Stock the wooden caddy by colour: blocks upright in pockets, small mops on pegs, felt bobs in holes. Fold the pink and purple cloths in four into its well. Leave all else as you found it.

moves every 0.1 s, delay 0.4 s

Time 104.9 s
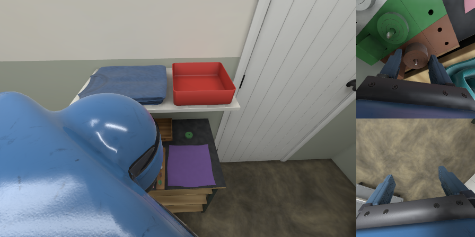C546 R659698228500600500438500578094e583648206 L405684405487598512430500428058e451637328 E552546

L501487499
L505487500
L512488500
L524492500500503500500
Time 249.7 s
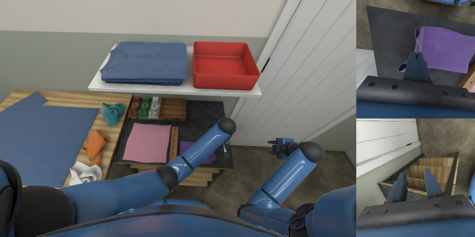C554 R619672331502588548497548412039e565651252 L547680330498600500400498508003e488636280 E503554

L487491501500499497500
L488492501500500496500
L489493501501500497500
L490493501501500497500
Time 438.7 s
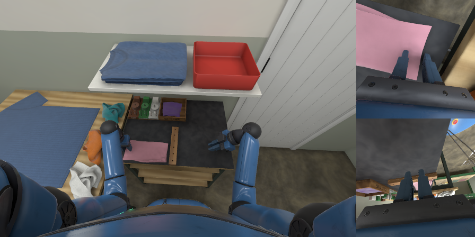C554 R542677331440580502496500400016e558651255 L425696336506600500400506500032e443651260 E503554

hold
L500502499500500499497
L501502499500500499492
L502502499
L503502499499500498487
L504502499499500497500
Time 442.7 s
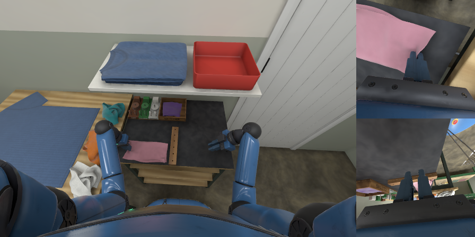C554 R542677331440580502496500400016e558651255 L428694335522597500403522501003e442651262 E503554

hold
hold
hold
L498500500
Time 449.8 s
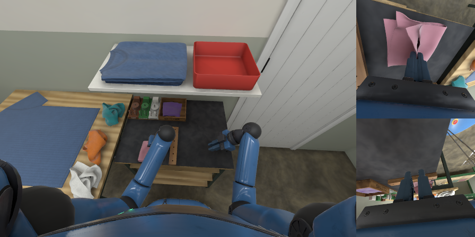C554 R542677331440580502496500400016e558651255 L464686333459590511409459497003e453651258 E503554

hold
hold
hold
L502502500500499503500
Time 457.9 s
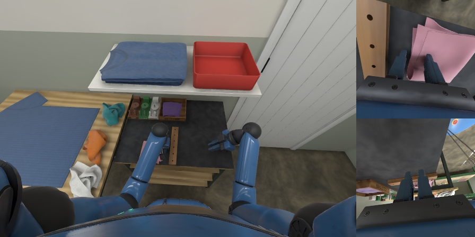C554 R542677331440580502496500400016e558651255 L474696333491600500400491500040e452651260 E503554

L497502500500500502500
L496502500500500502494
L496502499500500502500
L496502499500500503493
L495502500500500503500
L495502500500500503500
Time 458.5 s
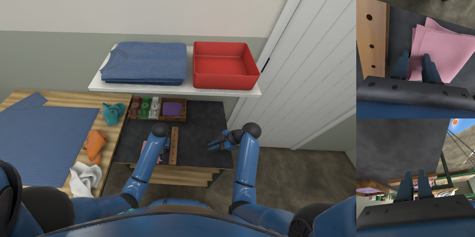C554 R542676331440580504494500400016e557651255 L474696335490599500401490501030e451651261 E503554

L496502500500500503500
L496502500499500503500
hold
L497502499500500502500
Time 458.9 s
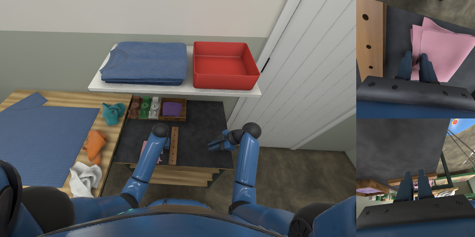C554 R542677331440580502496500400016e558651255 L472696333487599500401487500020e452651260 E503554

hold
hold
L497502499500500502494
L496502500500500503500
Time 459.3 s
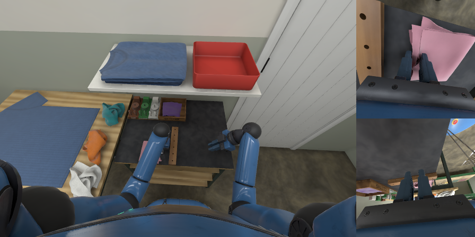C554 R542676331440580504494500400016e557651255 L472695335484599500401484502020e451651262 E503554

L496502500500500504491
L496502500500500505493
L497502500500500505500
L497502500500500505495
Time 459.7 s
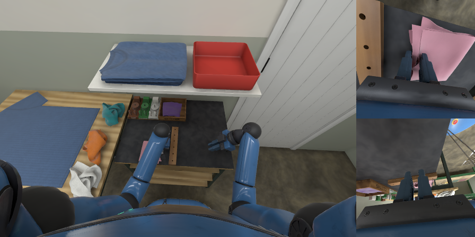C554 R542677331440580502496500400016e558651255 L472696333483599500401483500020e452651260 E503554

L497502499499500504495
L497503499499500504500
L497503500500500504500
L497503500500500503500
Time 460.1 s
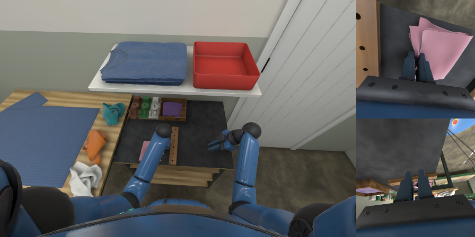C554 R542676331440580504494500400016e557651255 L471695335477597501403477501010e452651262 E503554

hold
hold
hold
L497502500
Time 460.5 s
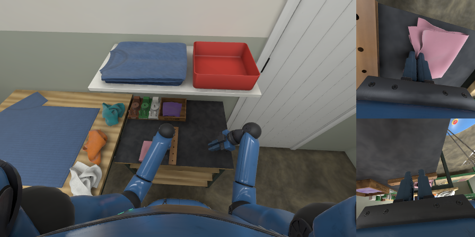C554 R542676331440580504494500400016e557651255 L470695335472596500404472501006e453650263 E503554

L497501500
L498501500
L499500500500500500490
L499499500
L499499500
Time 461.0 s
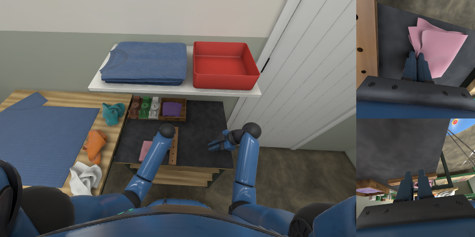C554 R542676331440580504494500400016e557651255 L470695335471596500404471502006e453650263 E503554

L499498500
hold
L500499500
L500498500
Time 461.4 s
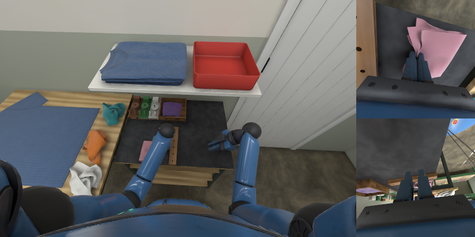C554 R542677331440580502496500400016e558651255 L470695333471596500404471500005e454651262 E503554

L500498500
L500498500
L500497500
L500497500
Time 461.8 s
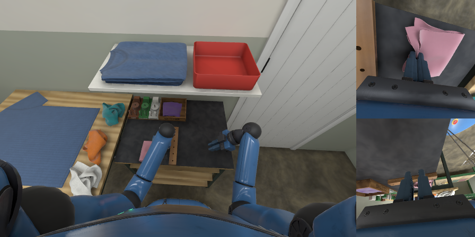C554 R542677331440580502496500400016e558651255 L469694333470596500404470500004e454651262 E503554

L500498500
L500498500
hold
hold
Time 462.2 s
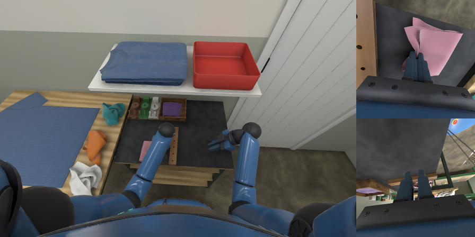C554 R542677331440580502496500400016e558651255 L469693333471596500404471500004e454651262 E503554

hold
L500498500501500500500
L499496500502500500500
L498494500502501499500
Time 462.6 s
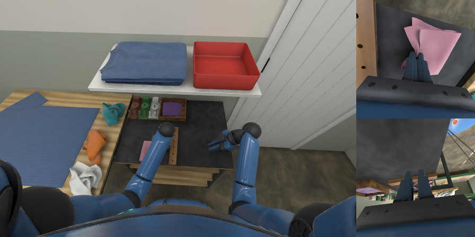C554 R542677331440580502496500400016e558651255 L469692333471596500404471500004e454651262 E503554

L498494500502501498500
L497494500503501499500
L497494500503501499500
L498494500502500499500
L497494500502500499500
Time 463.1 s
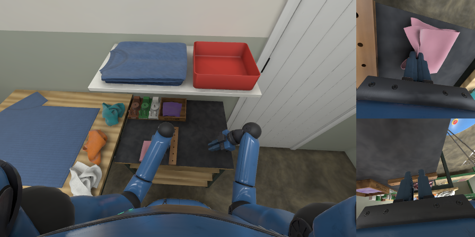C554 R542677331440580502496500400016e558651255 L469691333471596502404471500004e453651261 E503554

L497494501502501498500
L497494501502501498500
L497494500502500499500
L497494500502500499500
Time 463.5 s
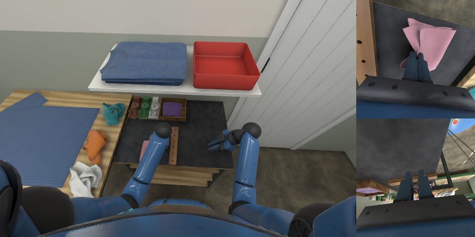C554 R542677331440580502496500400016e558651255 L468688333473596506404473500004e452651259 E503554

L497494500502501499500
L497494500502501498500
L498495500
L498496500501500499500
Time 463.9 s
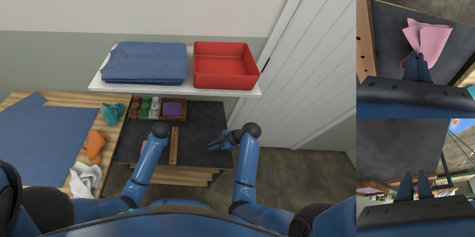C554 R542677331440580502496500400016e558651255 L467686334476597509403475500004e451652257 E503554

hold
hold
hold
hold
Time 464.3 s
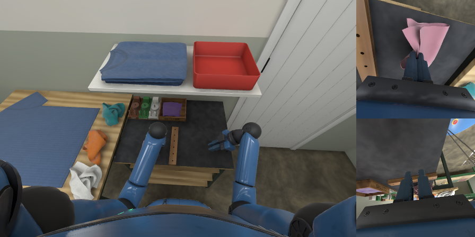C554 R542677331440580502496500400016e558651255 L465683334478597512403478500004e451652256 E503554

L499497500501500500500
L497494501502501500500
L495491501503502500500
L493489501504502501500
L492487502504502501500
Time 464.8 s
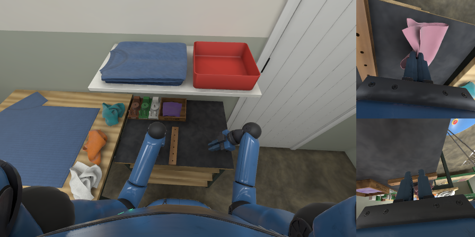C554 R542677331440580502496500400016e558651255 L465682334478597513402478500004e450652256 E503554

L492485502505503501500
L492485503505504501500
L494485503505506502500
L497486504504508503500
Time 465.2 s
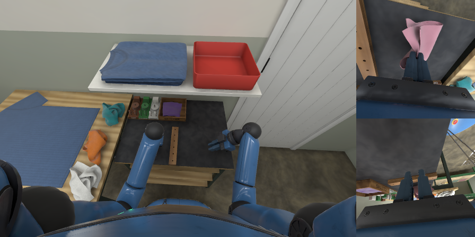C554 R542677331440580502496500400016e558651255 L462678334478596519403477502004e450652254 E503554

L499488505503510503500
L501490505503511503500
L503491505503511504500
L503491505503511504500
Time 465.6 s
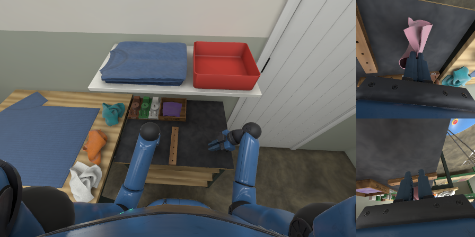C554 R542677331440580502496500400016e558651255 L460671336477593528404474509004e449652252 E503554

L503491505503510503500
L503491505503510503500
L503491506503511504500
L503491505503511504500
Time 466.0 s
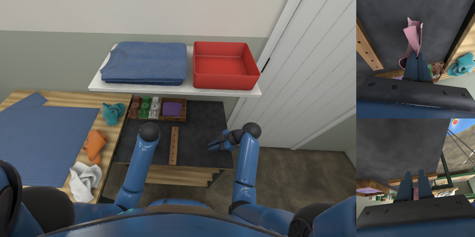C554 R542677331440580502496500400016e558651255 L460668338478591534407469522004e449652252 E503554

L504491505503511503500
L504493506503511504500
L505495507503511504500
L507496508503510504500
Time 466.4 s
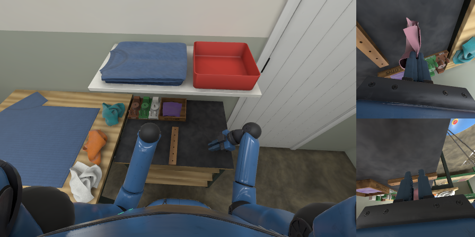C554 R542677331440580502496500400016e558651255 L462664340479588542414463534004e449652251 E503554

L507496508502510505500
L508497509502510506500
L508497509503510505500
L508497509503511505500
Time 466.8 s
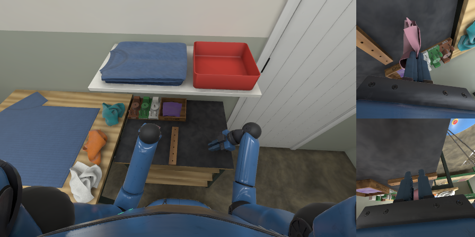C554 R542677331440580502496500400016e558651255 L464661343481585549423457546004e449652251 E503554

L508497508503511505500
L508497508503510505500
L508497509503510505500
L508497509503510505500
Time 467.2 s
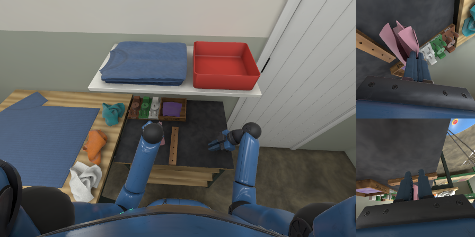C554 R542677331440580502496500400016e558651255 L467660347483582555434449555004e449652252 E503554

L508497509503510505500
L509497508503510505500
L509498508502511505500
L509498510502511505500
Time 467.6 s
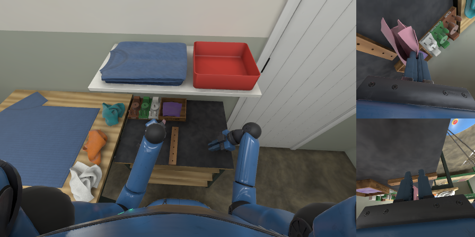C554 R542677331440580502496500400016e558651255 L471658352486578561450441563004e450652253 E503554

L509498513503510505500
L510498514503509504500
L510499515503508504500
L509499515503507504500
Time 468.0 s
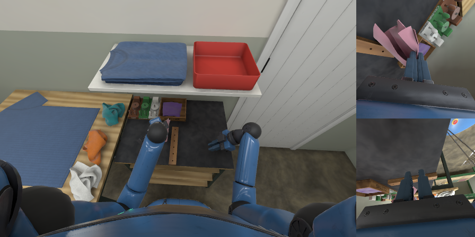C554 R542677331440580502496500400016e558651255 L474657355489575565463436568004e450652253 E503554

L509500514503506503500
L509499514503506503500
L509499515503507503500
L510500515503507503500
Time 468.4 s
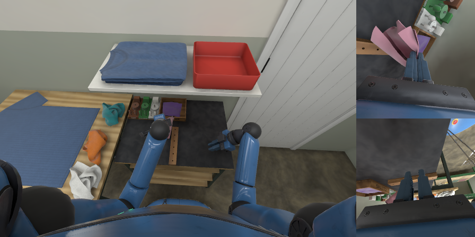C554 R542677331440580502496500400016e558651255 L478657361493572569477431569004e452652256 E503554

L510500515503507503500
L509499514503507503500
L509499514503506503500
L509500513502506503500
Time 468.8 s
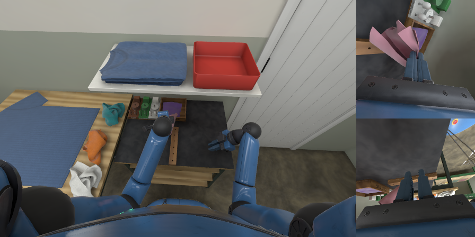C554 R542677331440580502496500400016e558651255 L482657368497568573487427567004e453651260 E503554

L508500511502505503500
L505499509502504502500
L504499507502503502500
L502500503501502501500
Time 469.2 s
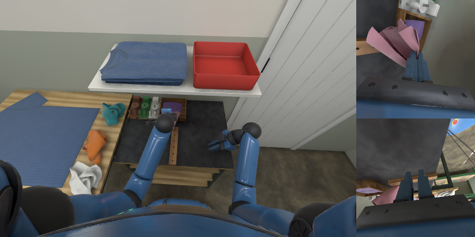C554 R542677331440580502496500400016e558651255 L487657375501565576496424565004e455650263 E503554

hold
hold
hold
L500499500
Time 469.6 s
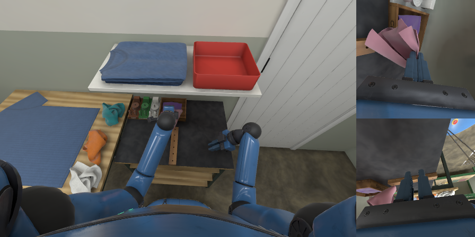C554 R542677331440580502496500400016e558651255 L489657378503563577503423563004e456650266 E503554

hold
L500499501
L500500502
L499500505500501500500
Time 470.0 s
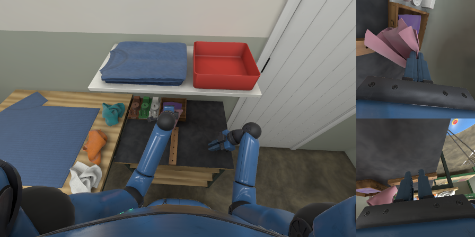C554 R542677331440580502496500400016e558651255 L489657378503563577503423563004e456650266 E503554

L499500507500502500500
L499500509499503500500
L498499510500503500500
L499499511500503500500
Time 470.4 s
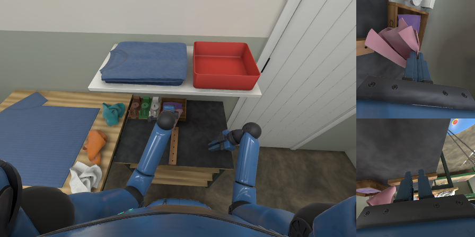C554 R542677331440580502496500400016e558651255 L489657379503563577503423563004e456650266 E503554

L499500510500503501500
L499499510500504500500
L499499511500504500500
L498500511500503500500
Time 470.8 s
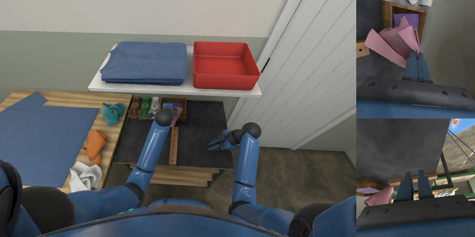C554 R542677331440580502496500400016e558651255 L488657383507564577505423564004e456649269 E503554

L498500510500503500500
L499499510500503500500
L499499511500503500500
L498500510500503500500
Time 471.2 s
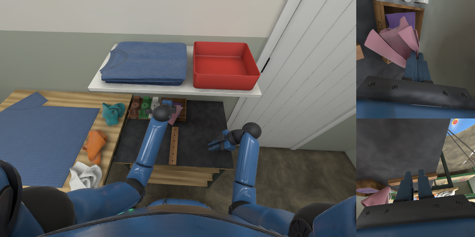C554 R542677331440580502496500400016e558651255 L488657389511564576509423564004e456648273 E503554

L498500510500503500500
L498500510500503500500
L498500510500504501500
L499500511500504501500
